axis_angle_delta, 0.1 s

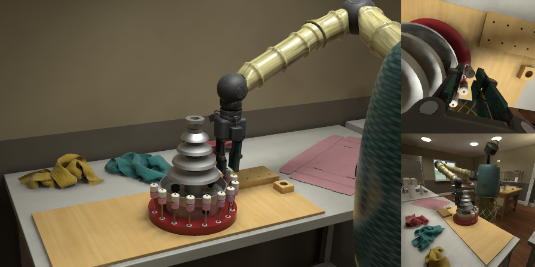R 630 -195 139, 2 -1 -100, -57 -82 0, 27. Base. Camera -53 1019 715, 51 -79 -33, -84 -55 3

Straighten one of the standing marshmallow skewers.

position: -1.2 1.2 3.4; rotation: -0.04 -0.04 1.00 0.3
base: 0.0 0.0 0.0
